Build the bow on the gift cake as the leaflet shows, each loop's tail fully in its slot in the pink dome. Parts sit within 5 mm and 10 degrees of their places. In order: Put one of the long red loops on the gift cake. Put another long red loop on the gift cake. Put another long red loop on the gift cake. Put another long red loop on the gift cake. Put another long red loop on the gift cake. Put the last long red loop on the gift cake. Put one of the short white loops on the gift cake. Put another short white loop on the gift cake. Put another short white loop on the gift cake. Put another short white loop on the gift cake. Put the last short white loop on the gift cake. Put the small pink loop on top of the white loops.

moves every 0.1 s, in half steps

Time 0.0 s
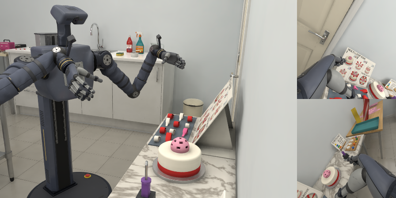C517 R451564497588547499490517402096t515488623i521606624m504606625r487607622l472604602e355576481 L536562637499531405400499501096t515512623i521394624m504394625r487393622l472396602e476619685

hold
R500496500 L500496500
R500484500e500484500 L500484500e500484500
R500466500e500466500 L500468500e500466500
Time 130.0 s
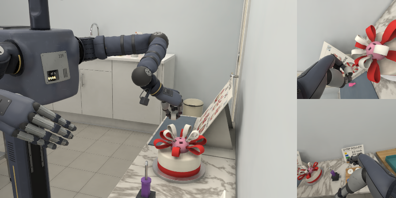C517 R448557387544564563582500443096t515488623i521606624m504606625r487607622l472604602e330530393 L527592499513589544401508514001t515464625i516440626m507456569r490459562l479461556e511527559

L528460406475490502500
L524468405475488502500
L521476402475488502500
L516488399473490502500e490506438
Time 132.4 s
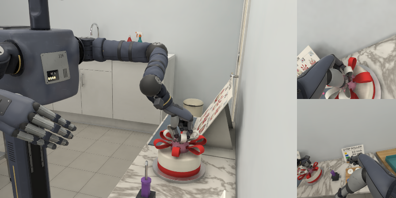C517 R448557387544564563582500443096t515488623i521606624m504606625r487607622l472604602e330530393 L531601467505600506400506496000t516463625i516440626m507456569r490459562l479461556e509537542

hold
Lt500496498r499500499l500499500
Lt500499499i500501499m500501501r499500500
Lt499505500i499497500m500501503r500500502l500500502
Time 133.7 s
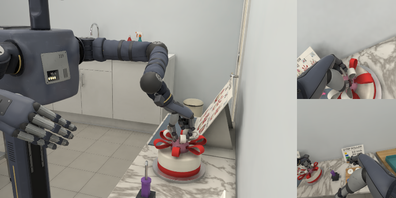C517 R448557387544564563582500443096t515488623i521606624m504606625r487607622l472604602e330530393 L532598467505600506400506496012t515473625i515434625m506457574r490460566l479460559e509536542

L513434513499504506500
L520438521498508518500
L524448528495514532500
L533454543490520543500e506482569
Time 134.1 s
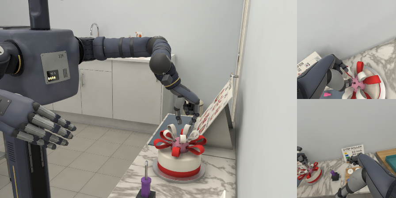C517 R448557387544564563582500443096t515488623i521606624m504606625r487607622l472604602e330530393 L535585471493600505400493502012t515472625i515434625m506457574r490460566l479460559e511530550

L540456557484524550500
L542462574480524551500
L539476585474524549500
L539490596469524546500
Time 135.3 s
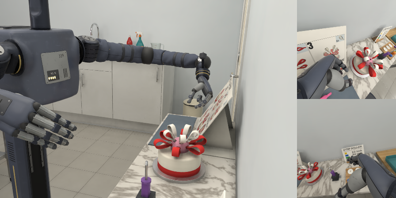C517 R448557387544564563582500443096t515488623i521606624m504606625r487607622l472604602e330530393 L550588527434561456427462556011t515472625i515434625m506457574r490460566l479460559e497548606

L495566589474480479500
L491570582482478473500
L489574573489476469500
L488574561496476466500
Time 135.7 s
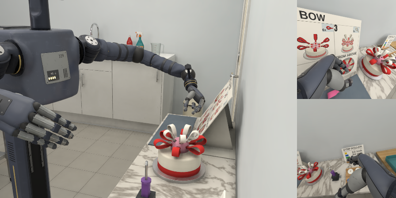C517 R448557387544564563582500443096t515488623i521606624m504606625r487607622l472604602e330530393 L549603544455564437413485548011t515472625i515434625m506457574r490460566l479460559e483548622

L487572546502478467500
L490572535503486478500
L494572527502494490500
L498562516
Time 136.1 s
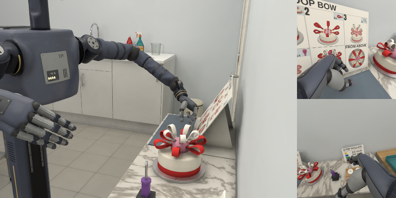C517 R448557387544564563582500443096t515488623i521606624m504606625r487607622l472604602e330530393 L548619552473570434407500538011t515472625i515434625m506457574r490460566l479460559e478548626

L501546506
L500524502
hold
hold
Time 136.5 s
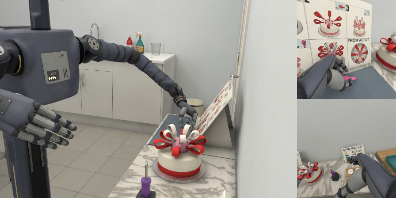C517 R448557387544564563582500443096t515488623i521606624m504606625r487607622l472604602e330530393 L548625553473570434407500538011t515472625i515434625m506457574r490460566l479460559e479552625

hold
L498518500t500503500i500498500e494518499
L496534499502498500500
L496538501i500498500
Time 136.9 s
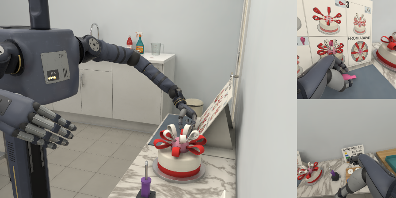C517 R448557387544564563582500443096t515488623i521606624m504606625r487607622l472604602e330530393 L547629553473571434407499537014t515474625i515433625m506457574r490460566l479460559e478555625

L500524500
L500514500
L500504500
hold
hold
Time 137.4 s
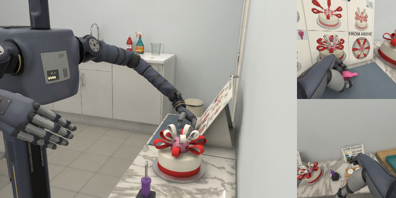C517 R448557387544564563582500443096t515488623i521606624m504606625r487607622l472604602e330530393 L547632553473571434407499537015t515475625i515432625m506457574r490460566l479460559e478557624

Lt500493500i500504500
hold
Li500504500
Lt499494500i500505500
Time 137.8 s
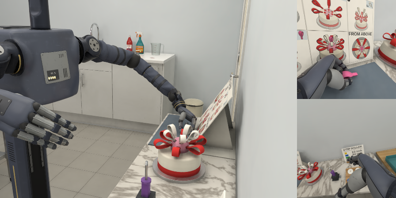C517 R448557387544564563582500443096t515488623i521606624m504606625r487607622l472604602e330530393 L547632553473571435407499537007t516469625i516436625m506457574r490460566l479460559e478557624

Lt499495500
Lt499495500i500505500
Lt499494499i500505500
Lt499493499i500505500
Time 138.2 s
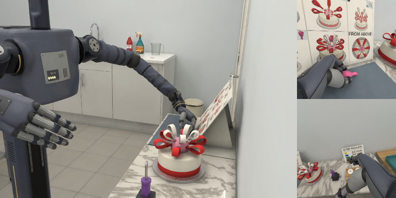C517 R448557387544564563582500443096t515488623i521606624m504606625r487607622l472604602e330530393 L547632553473571435407499537001t515465625i516440626m506457574r490460566l479460559e478557624

Lt500495498i501503499r500500499
Li501503498m500500498r500500498l500500498
L500496500m500500497r500500497
L500488500i500503499l500500498e495498505
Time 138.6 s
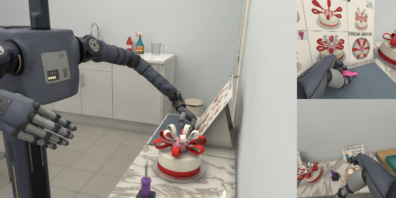C517 R448557387544564563582500443096t515488623i521606624m504606625r487607622l472604602e330530393 L547632553473571435407499537000t515464624i516441625m506457572r490460564l478460558e478557624

L500476500m500500497r500499498l501500498e492494508
L498466500e489488512
L500462500
L500470500
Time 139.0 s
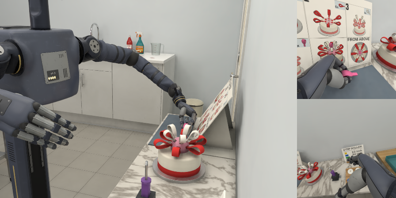C517 R448557387544564563582500443096t515488623i521606624m504606625r487607622l472604602e330530393 L547625553474571435407499537000t515464624i516441625m506457570r490459562l479460556e476554626

L500480500
hold
L500498500
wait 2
L501484496499504498500
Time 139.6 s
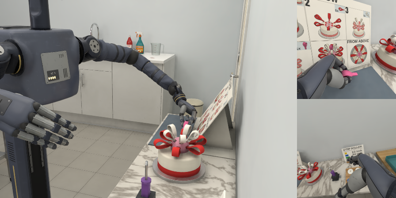C517 R448557387544564563582500443096t515488623i521606624m504606625r487607622l472604602e330530393 L547623553473571435407499537000t515464624i516441625m506457570r490459562l479460556e476552627

L505466489499512496500
L509450478502526490500
L511442463504538484500
L515436446503546478500
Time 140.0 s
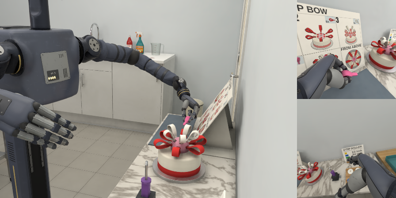C517 R448557387544564563582500443096t515488623i521606624m504606625r487607622l472604602e330530393 L549614549468574440415505553000t515464624i516441625m506457570r490459562l479460556e479553625

L516434432504552474500
L514434423505554470500
L509436420505554468500
L504440415504552464500
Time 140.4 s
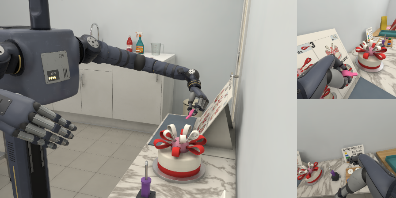C517 R448557387544564563582500443096t515488623i521606624m504606625r487607622l472604602e330530393 L551600534464583457444518581000t515464624i516441625m506457570r490459562l479460556e488559613

L498442411505548460500
L491448409508544459500
L485452406508542457500e540490444
L480456403507540452500e535488449
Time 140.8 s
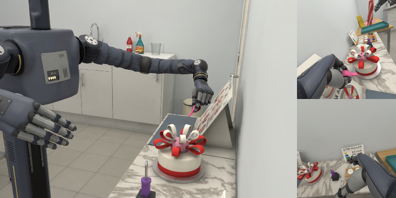C517 R448557387544564563582500443096t515488623i521606624m504606625r487607622l472604602e330530393 L550590515479594472482525595000t515464624i516441625m506457570r490459562l479460556e498560600

L472460403508538450500e530488452
L461470403508534448500
L454478401507528446500
L444492405507524444500
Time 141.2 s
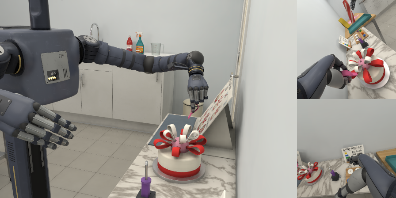C517 R448557387544564563582500443096t515488623i521606624m504606625r487607622l472604602e330530393 L544583494510597479515519597000t515464624i516441625m506457570r490459562l479460556e503558591

L439506412507520446500
L439526426506514450500
L447540444504508456500
L466542469501504469500
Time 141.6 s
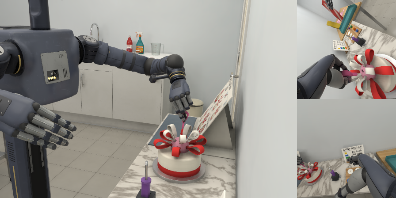C517 R448557387544564563582500443096t515488623i521606624m504606625r487607622l472604602e330530393 L533587478543588481531505595000t515464624i516441625m506457570r490459562l479460556e504561585

L484536488500502484500
L495522497
hold
hold
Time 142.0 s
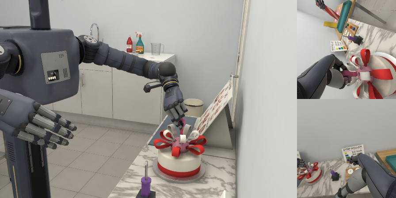C517 R448557387544564563582500443096t515488623i521606624m504606625r487607622l472604602e330530393 L531592476549585481532503595000t515464624i516441625m506457570r490459562l479460556e503563585

hold
L501504502501500496500
L501510502501500494500
L500514502
